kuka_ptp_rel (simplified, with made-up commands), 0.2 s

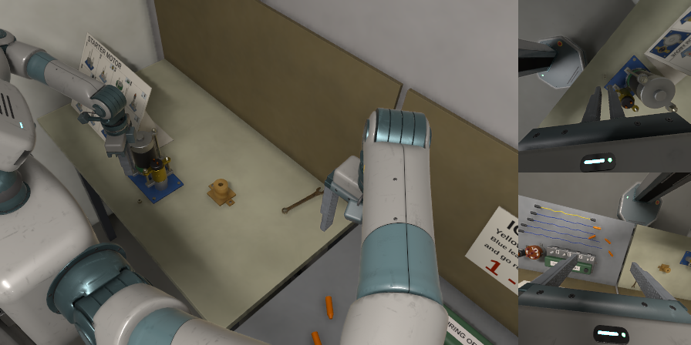R joints -7 122 26 114 -54 91 -146, 424 -428 537, 0 0 -100, 0 100 0, 128. L joints 81 67 -101 138 73 -80 29, 393 315 168, 0 0 -100, 70 72 0, 15. Torso joints 880. Base. Camera 11 -585 1202, 47 45 -76, 69 -72 1

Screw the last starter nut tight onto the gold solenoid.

L: PTP_REL {A1 -1.07, A2 -0.20, A3 0.64, A4 -0.62, A5 -0.05, A6 -0.14, A7 7.86}
